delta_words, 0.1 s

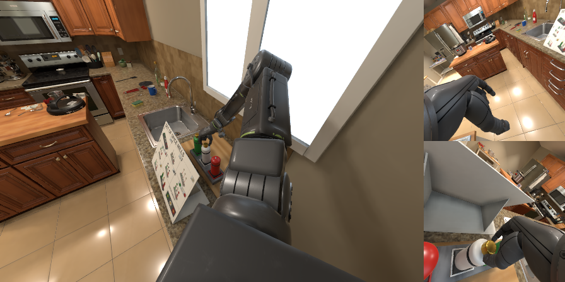R -36 524 564, -1 100 2, -99 -1 16, 17, tips 12 18 105, 12 60 105, 5 37 58, -9 34 51, -18 33 46. L -485 368 -240, 18 97 18, 71 0 -71, 37, tips 12 -5 104, 13 -73 106, 5 -37 62, -9 -34 55, -18 -33 50. Base. Head -65 42. Camera 1621, 0 67 75, 100 0 0

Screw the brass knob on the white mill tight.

R right 2 down 1 near 3 tipnear 1 ccw 34 tipright 1 close 1t501500500i500500500m499500502r500501502l500500501 L right 1 open 1t500501500i500499500m499501500r500500500l500500500 B500500500
